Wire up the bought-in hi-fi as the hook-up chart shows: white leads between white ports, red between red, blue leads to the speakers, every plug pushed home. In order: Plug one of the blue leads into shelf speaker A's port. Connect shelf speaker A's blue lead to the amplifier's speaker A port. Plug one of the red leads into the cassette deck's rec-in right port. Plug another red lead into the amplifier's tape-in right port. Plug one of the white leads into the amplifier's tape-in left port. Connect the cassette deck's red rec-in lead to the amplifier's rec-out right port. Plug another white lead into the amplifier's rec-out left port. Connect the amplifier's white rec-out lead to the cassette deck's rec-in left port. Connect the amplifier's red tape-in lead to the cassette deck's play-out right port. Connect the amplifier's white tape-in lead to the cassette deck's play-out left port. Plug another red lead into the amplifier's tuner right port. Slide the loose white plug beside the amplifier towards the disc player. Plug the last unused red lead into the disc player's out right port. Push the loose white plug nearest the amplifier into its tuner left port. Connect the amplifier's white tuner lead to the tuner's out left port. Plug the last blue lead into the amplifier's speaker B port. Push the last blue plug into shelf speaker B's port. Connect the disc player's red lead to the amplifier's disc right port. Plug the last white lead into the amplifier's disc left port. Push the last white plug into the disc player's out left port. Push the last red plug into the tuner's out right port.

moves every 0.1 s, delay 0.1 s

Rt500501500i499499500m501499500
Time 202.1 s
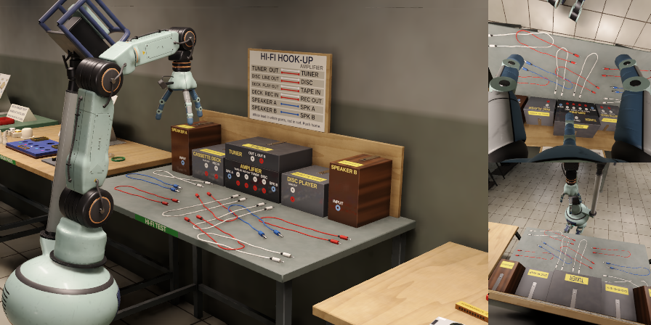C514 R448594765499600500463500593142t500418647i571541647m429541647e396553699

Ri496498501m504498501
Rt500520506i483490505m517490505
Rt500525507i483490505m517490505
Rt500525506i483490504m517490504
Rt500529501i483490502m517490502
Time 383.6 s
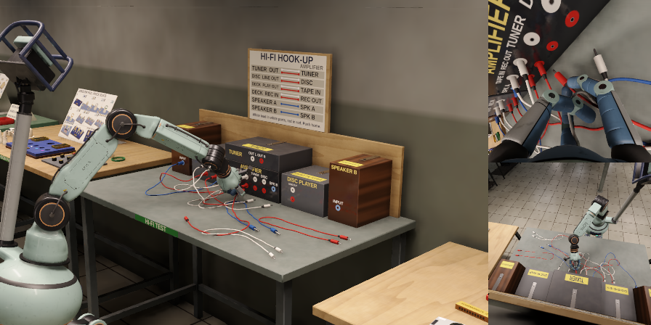C514 R493682842536570561464571439014t500528601i509500643m492500643e393602786

hold
hold
hold
R502499500500503500500
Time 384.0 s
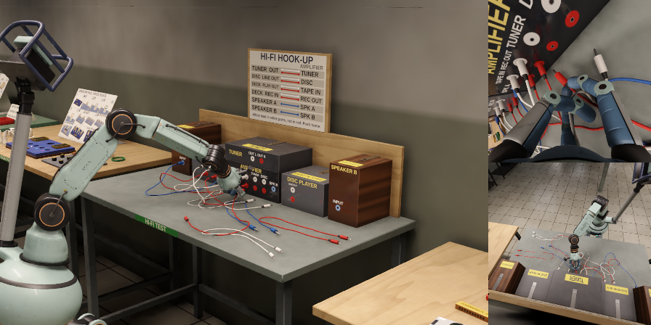C514 R493682842536570561464571439014t500529601i509500643m492500643e393602786

R505498500500508500500
R508496501500514500500
R511494502500518501500
R510495501500516500500
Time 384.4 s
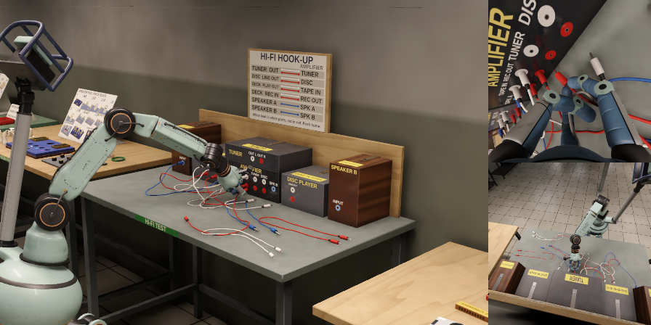C514 R497680842547571553453571447014t500528602i509500643m492500643e391601788

R507496501500511500500
hold
hold
hold
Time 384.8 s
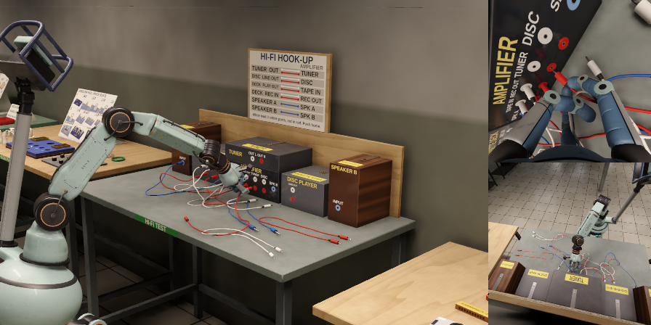C514 R499679842551571548448571452014t500528601i509500643m492500643e390601789

hold
R503500502500501499500
R505501503
R504502504
R502502504
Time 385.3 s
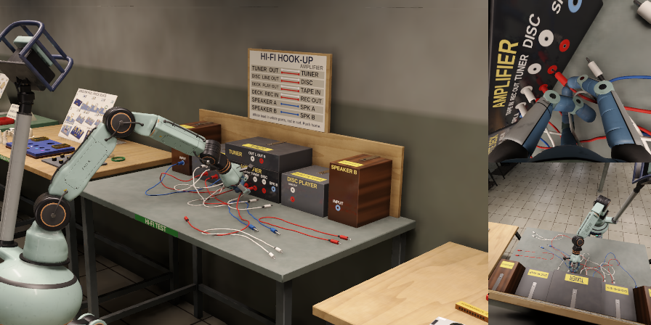C514 R500680843552571548448571453014t500528602i509500643m492500643e391602789

R501503504
R500503503
R500503503
R501502503
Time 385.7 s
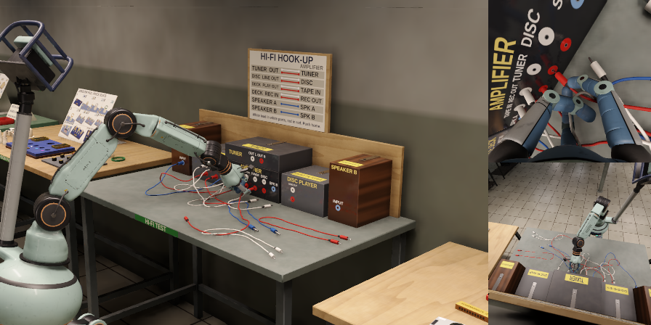C514 R500681844552570548448571453014t500528601i509500643m492500643e391603790

R501501504
R501500504
hold
hold
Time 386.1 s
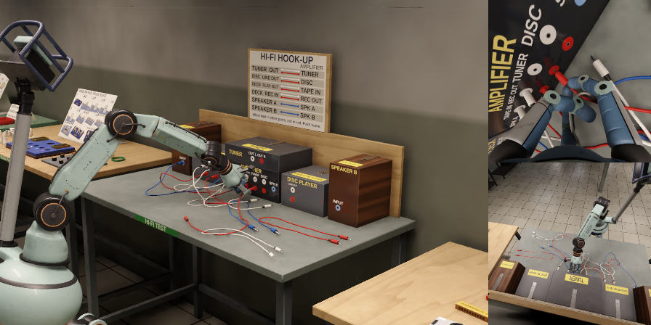C514 R501681845552570548448571453014t500529601i509501643m492501643e392603790

hold
hold
hold
hold
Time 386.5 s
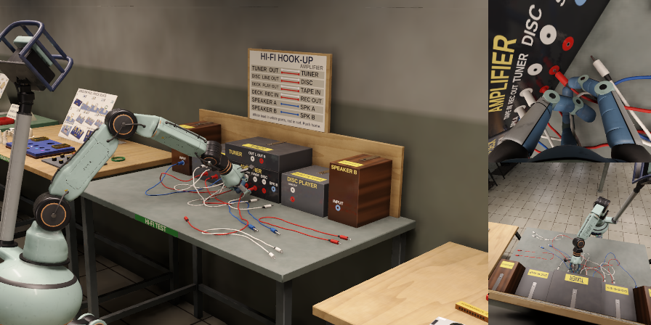C514 R501681845552570548448571453014t500528602i509501643m492501643e392603790

hold
hold
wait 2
R501500502
R503499504
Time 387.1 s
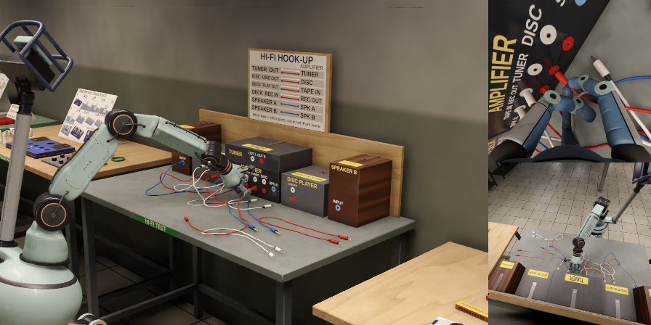C514 R501681846552570548448571453014t500528602i509501643m492501643e392603790

R506497505
R508496507
R509496508
R509496509
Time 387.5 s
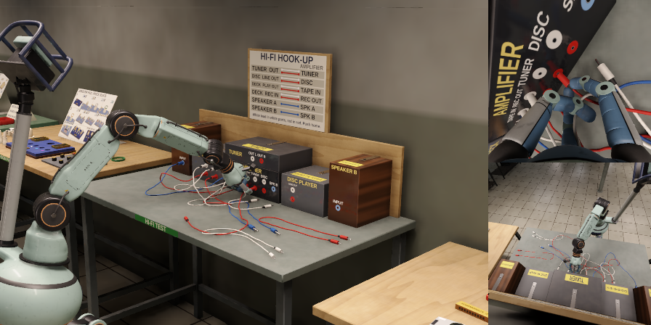C514 R503679847552571548448571452016t500529601i509505644m492504643e393605791

R509497509
R507498506t500500501
R505499504500500499500t500499498
R502502501
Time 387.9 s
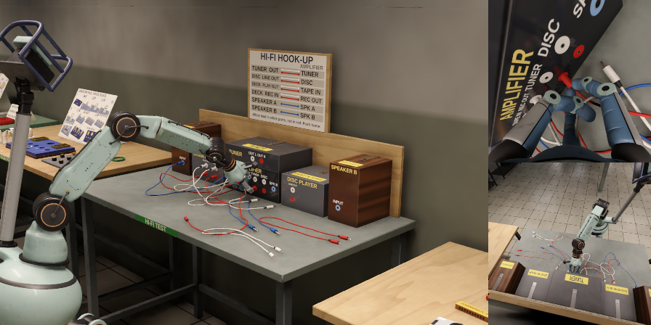C514 R504679848552571548448570452018t500528602i508508644m491507644e394606792

R499504499
R496505496
R495504495i487496493m514496493
R496503496
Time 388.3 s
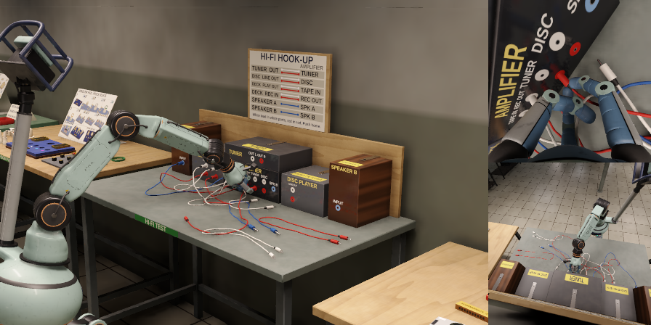C514 R503680847553570548448571452014t500527600i509501643m491500643e393604791

hold
hold
hold
Rt500501502i505504499m495504500
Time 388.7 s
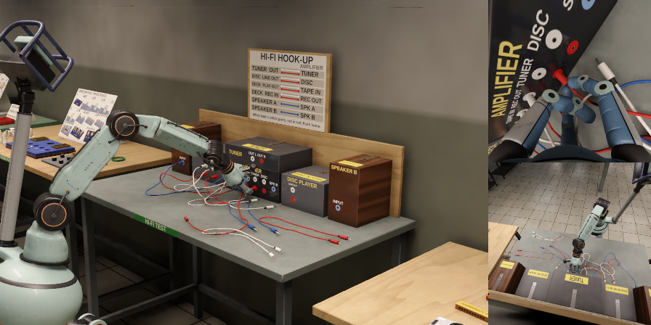C514 R502680847553570548448571452014t500527600i509501643m491500643e393604791

Rt500500499i507504500m493504500
Ri507504499m493504499
Rt500500499i508504500m492505500
Ri505505502m494506502
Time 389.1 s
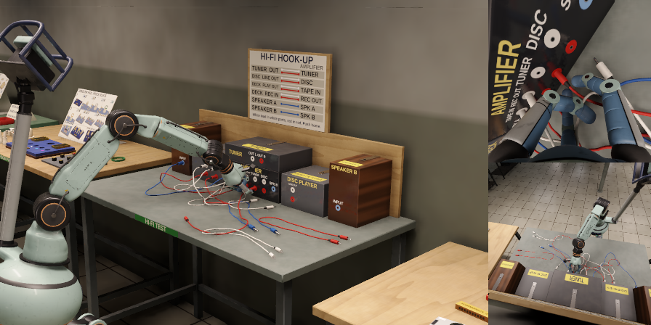C514 R502680846553571548448571452024t500528599i516505642m484504642e393604791

Ri502504504m498505504
Rt500500501i499503503m501503503
Rt500500502i498501502m502501502
hold
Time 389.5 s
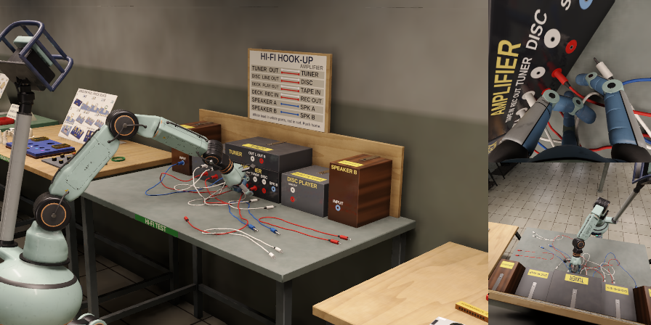C514 R502680846553571548448571452029t500528601i517509646m483509646e393604791

Rt500500502
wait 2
R497495497
R493490493
R487484485500502500500
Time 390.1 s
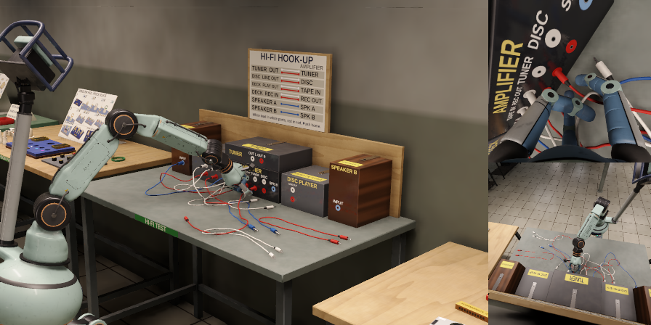C514 R500678845553570548448571452028t500528602i517509646m483509646e391602790

R484481477500505500500
R488490470500510500500
R495503468500514501500
R499508476500512501500m500501500
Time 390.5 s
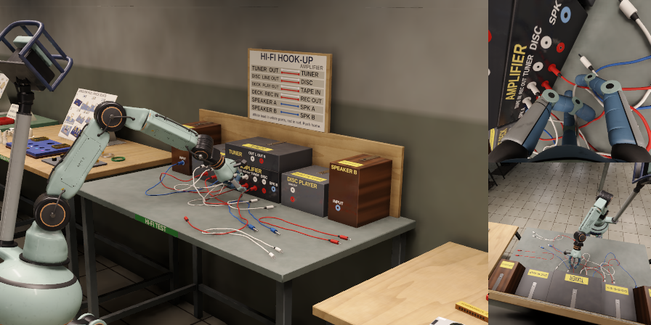C514 R496675833559570540442571460028t500528602i517509646m483509646e383595786

R500505485499508500500
R500502492
hold
R500500499500501500500
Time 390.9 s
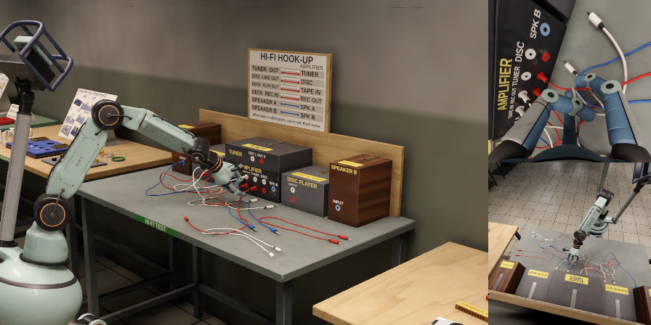C514 R496676828561571535439571464028t500528602i517509646m483510646e381594786

R500500500
hold
R500501501
R503503502
R507506504
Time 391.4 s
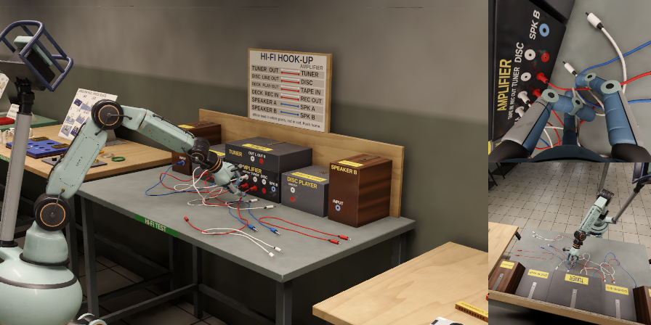C514 R496676829562570535439571465028t500528602i517509646m483510646e382595786

R513511507
R517516508500501500500
R514517507
R508515505
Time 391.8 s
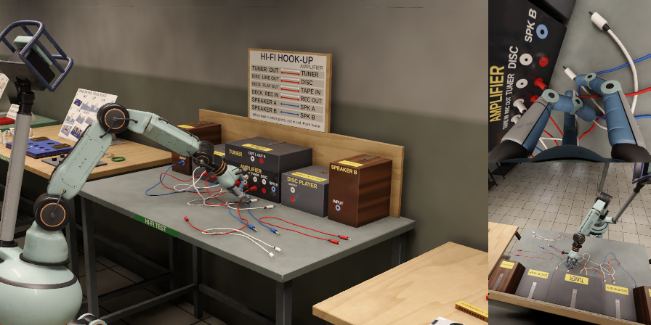C514 R502682831562571534439571465028t500528602i517509646m483510646e389600788

R504512503
R502510501500500500500
R501507500
Ri501503501
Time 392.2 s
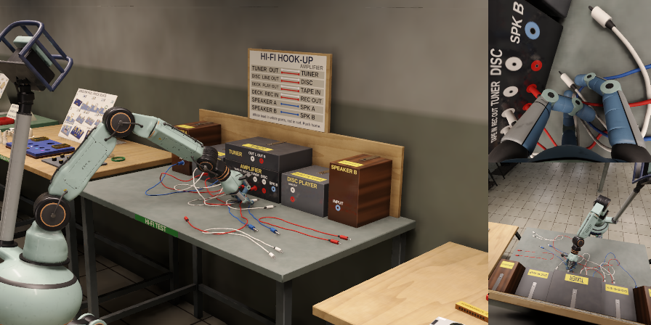C514 R503685832562571535439571465027t500528602i516507646m483507646e390601789

R501504501i501506502
Ri502509503
Ri503511504
Ri500507503m509499501
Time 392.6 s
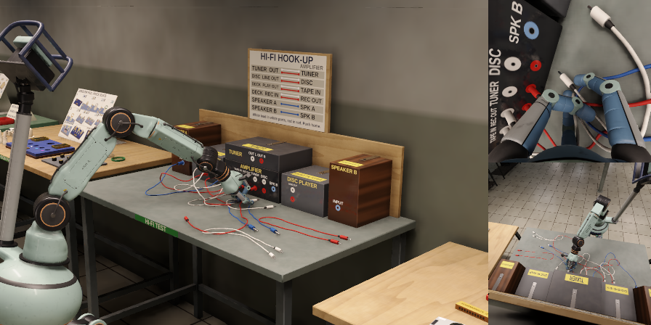C514 R503685832562571534439571465026t500528602i516507646m483507646e390601789

Ri500503501m516494492
Ri500502500
Ri486494494m516494491
Ri485494492m514494489
